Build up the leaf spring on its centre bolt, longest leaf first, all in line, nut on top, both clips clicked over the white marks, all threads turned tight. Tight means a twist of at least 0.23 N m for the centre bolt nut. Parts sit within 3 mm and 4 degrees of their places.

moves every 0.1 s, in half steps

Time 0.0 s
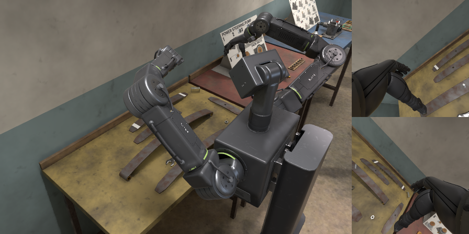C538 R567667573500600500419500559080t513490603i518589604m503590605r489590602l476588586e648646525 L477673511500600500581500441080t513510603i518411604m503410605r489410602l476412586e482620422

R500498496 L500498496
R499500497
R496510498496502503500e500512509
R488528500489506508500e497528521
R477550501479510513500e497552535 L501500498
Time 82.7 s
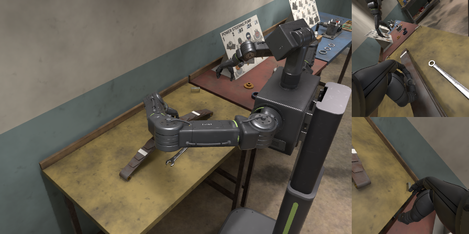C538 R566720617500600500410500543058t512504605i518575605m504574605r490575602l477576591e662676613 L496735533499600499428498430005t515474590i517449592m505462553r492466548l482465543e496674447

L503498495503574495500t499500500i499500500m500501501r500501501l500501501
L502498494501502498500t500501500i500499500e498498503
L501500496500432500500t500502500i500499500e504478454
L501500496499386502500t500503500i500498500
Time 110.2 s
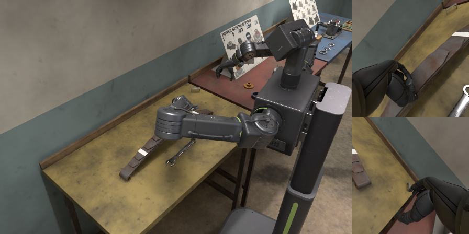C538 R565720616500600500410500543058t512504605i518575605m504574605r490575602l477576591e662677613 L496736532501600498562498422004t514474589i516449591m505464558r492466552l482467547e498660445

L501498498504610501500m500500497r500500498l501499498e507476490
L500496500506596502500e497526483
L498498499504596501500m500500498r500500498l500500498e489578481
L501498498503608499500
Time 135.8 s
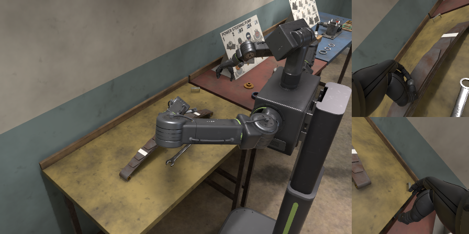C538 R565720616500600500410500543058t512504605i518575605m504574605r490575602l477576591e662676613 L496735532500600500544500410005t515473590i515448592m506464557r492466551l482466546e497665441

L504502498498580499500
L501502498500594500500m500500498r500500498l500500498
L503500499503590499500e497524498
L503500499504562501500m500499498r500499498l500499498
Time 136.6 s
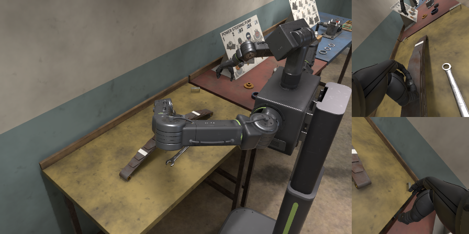C538 R566720616500600500410500543058t512504605i518575605m504574605r490575602l477576591e662676613 L496735532500600500483500401006t517474591i515447592m506463555r492466549l482466544e497667440

L499500497500504500500t499502500i499498499
Lt499503500i499497499
L501498498t499507501i499492499m500500502r500500502l500500501
L501486498t498507501m500500504r500500503l501501502
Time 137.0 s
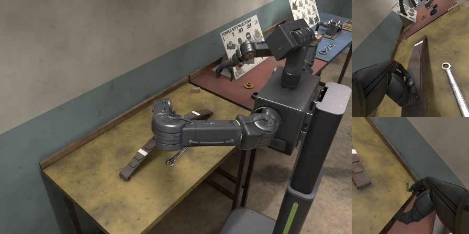C538 R565720616500600500410500543058t512504605i518575605m504574605r490575602l477576591e662676613 L496735532500600500482500402014t515479591i514441591m506464556r492466550l482466545e497667440

L498474499t498504500i499496500m500500505r500500503l501502503
L488464500m500500505r500500503
L480464501r500500503
L483474501l500500501
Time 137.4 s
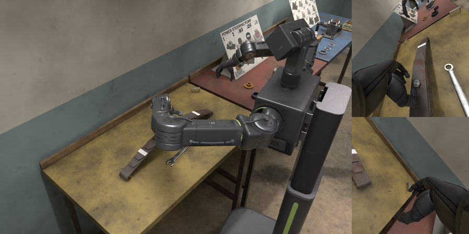C538 R565720616500600500410500543058t512504605i518575605m504574605r490575602l477576591e662676613 L494730533500600500482500402018t514482591i514439592m506464561r492467554l483468548e497666440

Lm500500501l500500501
hold
Ll500500501
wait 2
Rt500499500i500501500m500501500 Ll500499501
Rt500495500i500505500m500504500r500492499l500497501
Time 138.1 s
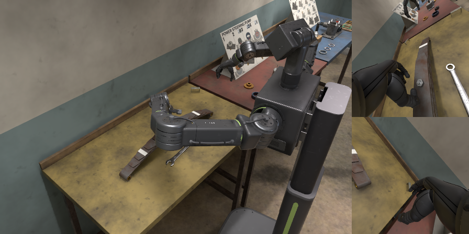C538 R565720616500600500410500543059t512504605i518576605m504575605r490575602l477576591e662676613 L493729533500600500482500402018t514482591i514439592m506464562r492466555l482467550e497666440

Rt500490500i501507501m501509501r500473490l503479501
Rt500488499i502511499m501512500r501461470l506460488
Rt501490498m502511500r502469459l505461468
Ri501506498r501486466l502479460
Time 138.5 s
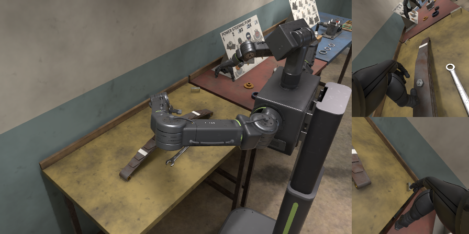C538 R565720616500600500410500543080t513491604i520587605m505588606r491534566l482532570e662676613 L493729533500600500482500402018t514482591i514439592m506464562r492466555l482467550e497666440

Rl500496472
Rt500499500m500501500
hold
Rr500501499
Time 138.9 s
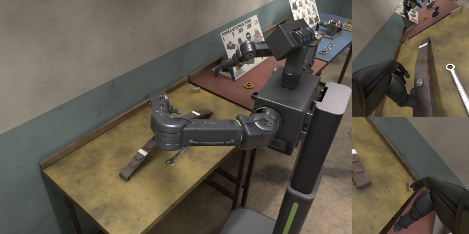C538 R565720616500600500410500543080t513489603i520589604m506590606r491533556l482532551e662676613 L493729533500600500482500402018t514482591i514439592m506464562r492466555l482467550e497666440

R496500502500498500500t500508501i500492501m500497499l501501499 L500496493502498501500
R475512517500490500500t500512501i500491501m500491499 L495486471502486501500
R451524535500480500500t500508501i500492501m500488500 L490476446500472500500e517478444
R428534551500470500500t500505500i500495500m500494500 L485470425500460500500e527472427
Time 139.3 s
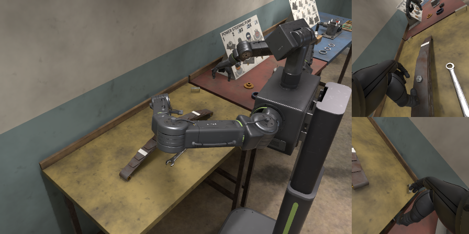C538 R562722619500600500408500539069t513499604i520580605m505581605r491534555l482533550e659674615 L492727529500600500489500401018t514482591i514439592m506464562r492466555l482467550e499664435

R416540562502466501500i500498500m500499500 L483472417500454500500
R410544568502464501500t500508500i500496500m500498500r500500499l500500499 L482476414500454500500
R407544568502464501500t500501500i500499500r501500500l500499500 L482482414500452500500
R406544570501464503500 L483488412498452499500
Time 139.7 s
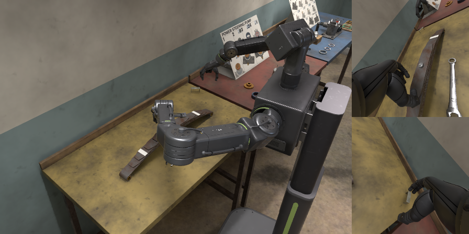C538 R545731632502600499401502516061t513504605i520577605m505577605r492534555l482533550e642670619 L488723513500600500520501402018t514482591i514439592m506464562r492466555l482467550e505662420

R407544568502464504500r500500501 L482490411498452499500
R410548568502464504500 L482492411498452499500
R417552560502466504500l500501500 L482494411500452500500
R442560541502476504500 L482494411500452500500
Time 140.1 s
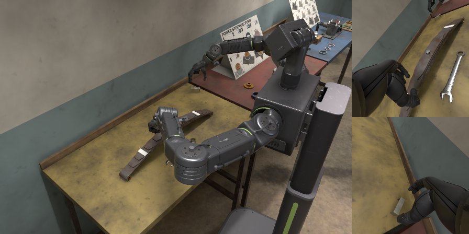C538 R530739643501600499400501495062t513502604i520577605m505577605r492534556l482533550e622674621 L485722498500600501546501411018t514482591i514439592m506464562r492466555l482467550e513666407

R468560520 L482494411500452500500
R488542507 L482494411498452499500
R499520502502500501500 L483492412497452501500
L482494414497454501500
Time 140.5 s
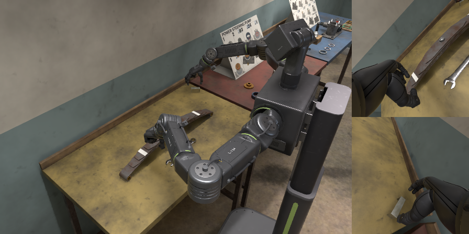C538 R528746645500600500400500492062t513502604i520577605m505577605r491534556l482533550e615679620 L482721484500600501569500428018t514482591i514439592m506464562r492466555l482467550e522673396

R503502499 L484494422497458501500
L488496446498472499500
L494498472
hold
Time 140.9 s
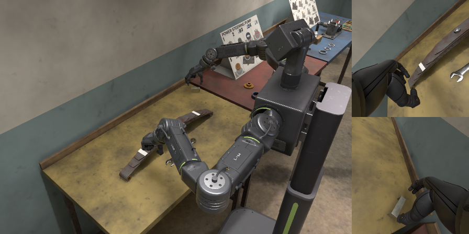C538 R528746645500600500400500492062t513502604i520577605m505577605r491534556l482533550e615679620 L480720476500600500579500439018t514482591i514439592m506464562r492466555l482467550e528677392

L502500497499498502500
hold
hold
L501498498500500500500
hold
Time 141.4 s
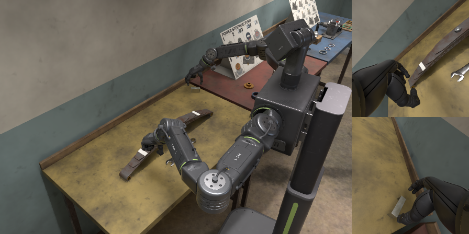C538 R528746645500600500400500492062t513502604i520577605m505577605r491534556l482533550e615679620 L480720475500600500580500440018t514482591i514439592m506464562r492466555l482467550e528677391

hold
R502498501
hold
hold
hold
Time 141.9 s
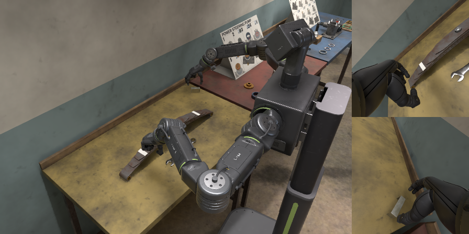C538 R528746645500600500400500492062t513502604i520577605m505577605r491534556l482533550e615679620 L480720475500600500580500440018t514482591i514439592m506464562r492466555l482467550e528677391

R506518494500502500500t500501500i500499500m500499500
R509536489500504500500
R509546489
R506542494t500503500i500497500m500497500
